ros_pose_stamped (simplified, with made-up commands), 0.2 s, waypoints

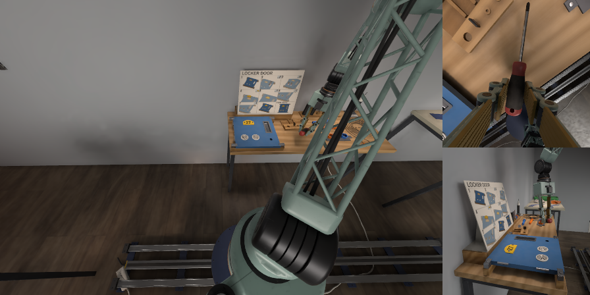R 399 -622 116, -5 16 -99, -97 -25 1, 32. Base. Camera 48 174 774, 56 -30 -77, -47 -88 0
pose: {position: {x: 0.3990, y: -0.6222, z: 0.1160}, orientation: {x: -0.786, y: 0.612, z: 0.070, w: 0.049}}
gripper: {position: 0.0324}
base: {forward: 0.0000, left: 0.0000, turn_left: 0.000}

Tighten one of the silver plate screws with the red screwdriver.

pose: {position: {x: 0.4146, y: -0.6248, z: 0.1210}, orientation: {x: -0.853, y: 0.509, z: 0.098, w: 0.056}}
gripper: {position: 0.0298}
base: {forward: -0.0002, left: -0.0006, turn_left: -0.001}
